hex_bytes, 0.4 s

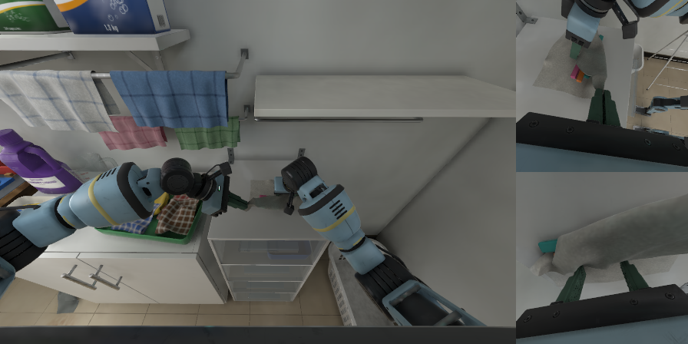R 109 497 419, 1 90 44, -100 1 0, 60. L -46 431 316, 69 72 13, 3 15 -99, 2. Base. Head 0 43. Camera 1397, 0 68 73, 100 0 0

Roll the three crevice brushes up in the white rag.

8038047FE800800800A1C800800800800800800F8F800800800800800
